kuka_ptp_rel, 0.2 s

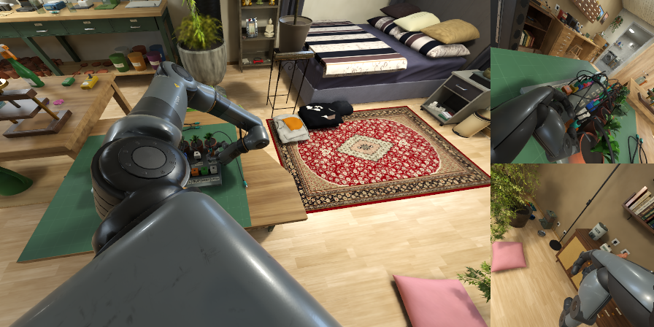R joints 135 94 -131 121 -90 106 -40, 391 -338 299, -1 0 -100, -20 -98 0, 28, tips 17 16 108, 27 77 109, 6 44 75, -13 40 67. L joints 63 69 -102 82 -99 107 78, 340 473 70, -15 91 -38, 92 27 28, 7, tips 15 -29 107, 25 -62 109, 6 -44 67, -13 -42 60. Torso joints 618. Base. Head 43 54. Camera 103 50 623, 42 40 -81, 68 -73 0

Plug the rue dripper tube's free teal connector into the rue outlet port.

R: PTP_REL {A1 0.25, A2 0.34, A3 0.03, A4 0.06, A5 -0.07, A6 0.30, A7 -0.23}
R: GRIP(27.9)
L: PTP_REL {A1 4.54, A2 -0.09, A3 -3.71, A4 2.40, A5 3.33, A6 0.40, A7 1.87}
L: GRIP(5.9)
L: SET_middle({middle_x 0.0, middle_y -0.1, middle_z 3.2})
L: SET_ring({ring_x 0.2, ring_y 0.6, ring_z 3.4})
SET_torso({t1 -1.4})
